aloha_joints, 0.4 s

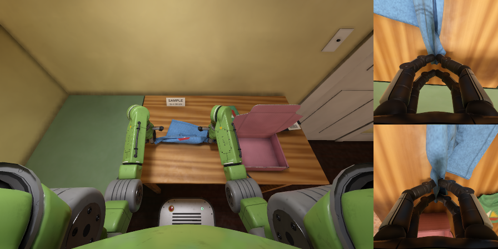R joints -8 -18 54 67 135 126 143, 473 -148 64, 5 0 -100, 100 0 5, 0, tips 18 -4 147, 18 10 146, -18 7 148, -18 -7 148. L joints 1 -23 65 59 42 -121 40, 473 207 65, 5 0 -100, -100 0 -5, 0, tips 19 6 148, 18 -9 147, -18 -5 147, -18 4 147. Torso joints 765. Base. Head 0 57. Camera 102 0 798, 54 0 -84, 0 -100 0
[0.025, -0.399, 1.126, 1.034, 0.727, -2.118, 0.705, 0.00, 0.019, 0.006, 0.148, 0.018, -0.009, 0.147, -0.018, -0.005, 0.147, -0.018, 0.004, 0.147, -0.133, -0.311, 0.950, 1.175, 2.352, 2.204, 2.496, 0.00, 0.018, -0.004, 0.147, 0.018, 0.010, 0.146, -0.018, 0.007, 0.148, -0.018, -0.007, 0.148, 0.765, 0.000, 0.000, 0.000, 0.000, 0.998]

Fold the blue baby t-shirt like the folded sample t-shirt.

[0.027, -0.501, 1.113, 1.088, 0.708, -2.085, 0.684, 0.00, 0.018, -0.025, 0.127, 0.018, 0.034, 0.117, -0.018, 0.035, 0.117, -0.018, -0.035, 0.117, -0.144, -0.404, 0.920, 1.243, 2.373, 2.178, 2.522, 0.00, 0.018, 0.026, 0.127, 0.018, -0.029, 0.120, -0.018, -0.037, 0.115, -0.018, 0.036, 0.115, 0.765, 0.000, 0.000, 0.000, 0.002, 0.998]
